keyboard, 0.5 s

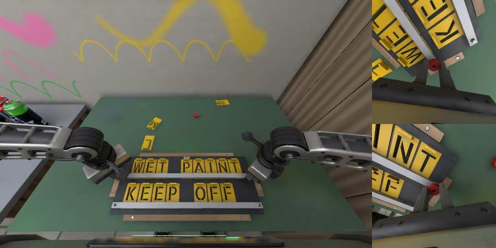R 236 457 152, 1 100 -1, 74 0 67, 23. L -231 455 152, 0 100 0, -71 0 -70, 24. Base. Head 0 50. Camera 493, 0 76 65, 100 0 0

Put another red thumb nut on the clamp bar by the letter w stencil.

R> e64 x23 L> e63 x24
